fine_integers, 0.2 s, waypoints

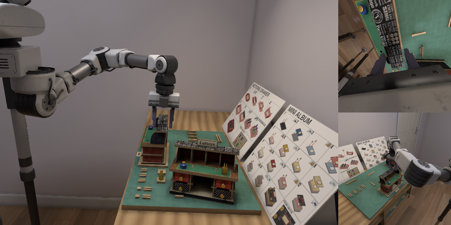R 673 14 172, -4 -2 -100, 99 -17 -3, 51. Base. Camera 544 -921 506, 15 94 -29, 99 -15 3
67304,1351,17194,-23929,-20180,603,5071,0,0,0

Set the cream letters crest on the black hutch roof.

68567,67,18894,-23937,-20181,591,4371,0,2,0
